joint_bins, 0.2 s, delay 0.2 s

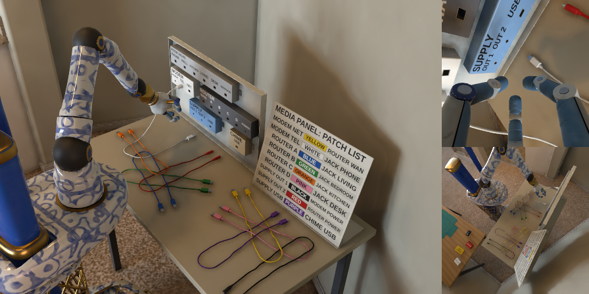R joints -33 39 -14 111 -115 15 -32, 628 133 925, 67 -10 -74, -72 17 -67, 23, tips 0 -20 147, 17 10 147, -17 9 146. Torso joints 571. Base. Camera -569 -1079 2030, 62 50 -60, 63 -78 0

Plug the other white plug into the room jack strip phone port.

132 146 136 122 118 143 143 41 128 128 128 128 128 128 128 128 128 128 128 128 128
